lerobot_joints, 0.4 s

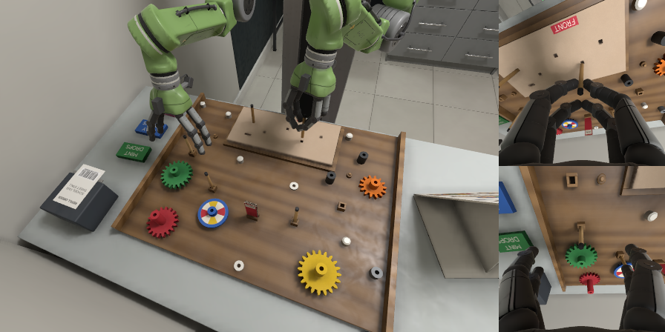R joints 6 -26 85 50 40 -116 -57, 535 -236 110, 26 0 -97, 0 100 0, 126, tips 18 -74 147, 18 74 147, -18 74 147, -18 -73 147. L joints -25 -30 58 99 119 148 35, 407 51 126, 24 -9 -97, 34 94 0, 4, tips 18 8 147, 18 -12 147, -18 -7 146, -18 7 146. Torso joints 703. Base. Camera 838 122 596, -48 -26 -84, -35 93 -9
{"right_j1.pos": 5.6, "right_j2.pos": -25.5, "right_j3.pos": 85.2, "right_j4.pos": 50.2, "right_j5.pos": 40.2, "right_j6.pos": -116.3, "right_j7.pos": -56.6, "right_grip.pos": 100, "right_thumb_x.pos": 18.4, "right_thumb_y.pos": -73.7, "right_thumb_z.pos": 146.6, "right_index_x.pos": 18.4, "right_index_y.pos": 73.6, "right_index_z.pos": 146.7, "right_middle_x.pos": -18.4, "right_middle_y.pos": 73.9, "right_middle_z.pos": 147.0, "right_ring_x.pos": -18.4, "right_ring_y.pos": -73.1, "right_ring_z.pos": 146.7, "left_j1.pos": -25.1, "left_j2.pos": -29.6, "left_j3.pos": 57.7, "left_j4.pos": 99.5, "left_j5.pos": 118.6, "left_j6.pos": 147.8, "left_j7.pos": 34.5, "left_grip.pos": 3, "left_thumb_x.pos": 18.4, "left_thumb_y.pos": 7.9, "left_thumb_z.pos": 147.5, "left_index_x.pos": 18.4, "left_index_y.pos": -12.0, "left_index_z.pos": 147.4, "left_middle_x.pos": -18.4, "left_middle_y.pos": -6.7, "left_middle_z.pos": 145.8, "left_ring_x.pos": -18.4, "left_ring_y.pos": 6.8, "left_ring_z.pos": 145.8, "t1.pos": 703.1, "forward.pos": 0.0, "left.pos": 0.0, "turn_left.pos": 0.0}

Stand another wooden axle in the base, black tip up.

{"right_j1.pos": 5.7, "right_j2.pos": -26.8, "right_j3.pos": 83.8, "right_j4.pos": 51.3, "right_j5.pos": 39.1, "right_j6.pos": -114.2, "right_j7.pos": -58.0, "right_grip.pos": 79, "right_thumb_x.pos": 18.4, "right_thumb_y.pos": -57.8, "right_thumb_z.pos": 146.0, "right_index_x.pos": 18.4, "right_index_y.pos": 55.6, "right_index_z.pos": 146.1, "right_middle_x.pos": -18.4, "right_middle_y.pos": 56.9, "right_middle_z.pos": 146.4, "right_ring_x.pos": -18.4, "right_ring_y.pos": -55.4, "right_ring_z.pos": 146.0, "left_j1.pos": -24.1, "left_j2.pos": -28.1, "left_j3.pos": 52.3, "left_j4.pos": 102.5, "left_j5.pos": 123.2, "left_j6.pos": 143.5, "left_j7.pos": 37.6, "left_grip.pos": 0, "left_thumb_x.pos": 18.4, "left_thumb_y.pos": 2.9, "left_thumb_z.pos": 145.0, "left_index_x.pos": 18.4, "left_index_y.pos": -4.9, "left_index_z.pos": 145.0, "left_middle_x.pos": -18.4, "left_middle_y.pos": -4.4, "left_middle_z.pos": 144.7, "left_ring_x.pos": -18.4, "left_ring_y.pos": 4.4, "left_ring_z.pos": 144.7, "t1.pos": 703.0, "forward.pos": -0.1, "left.pos": 0.1, "turn_left.pos": 0.0}
